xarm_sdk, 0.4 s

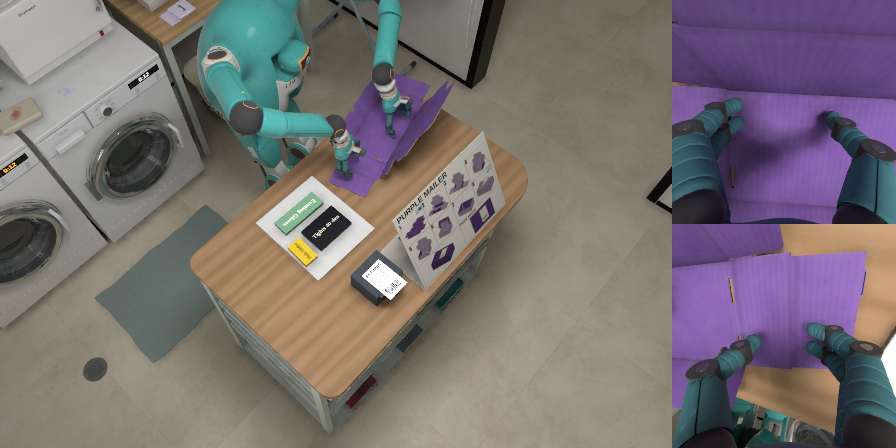R 466 -191 924, 16 19 -97, 2 -98 -19, 50, tips 0 -34 146, 12 33 147, -12 32 147. L 532 52 901, 31 4 -95, 0 -100 -4, 90, tips 0 54 145, 12 -53 146, -12 -53 147. Base. Camera 1010 -1207 2575, -26 41 -87, 88 47 -4
right.set_servo_cartesian([466.1, -191.1, 924.1, -169.2, -9.1, -0.5])
right.set_gripper_position(335)
right.move_thumb(0.0, -34.3, 145.7)
right.move_index(11.5, 32.6, 146.8)
right.move_middle(-11.5, 32.4, 146.9)
left.set_servo_cartesian([532.0, 51.6, 901.2, -177.8, -18.1, -0.4])
left.set_gripper_position(608)
left.move_thumb(0.0, 54.4, 145.5)
left.move_index(11.5, -52.6, 146.3)
left.move_middle(-11.5, -53.3, 146.6)
base.move(0.0, 0.0, 0.0)

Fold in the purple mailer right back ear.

right.set_servo_cartesian([499.2, -214.1, 921.3, -169.2, -9.0, -0.6])
right.set_gripper_position(337)
right.move_thumb(0.0, -34.0, 145.7)
right.move_index(11.5, 32.9, 146.8)
right.move_middle(-11.5, 32.8, 146.9)
left.set_servo_cartesian([531.8, 52.2, 888.7, -178.7, -17.8, -0.3])
left.set_gripper_position(601)
left.move_thumb(0.0, 56.3, 145.2)
left.move_index(11.5, -52.9, 146.2)
left.move_middle(-11.5, -46.9, 148.0)
base.move(0.0, 0.1, 0.0)
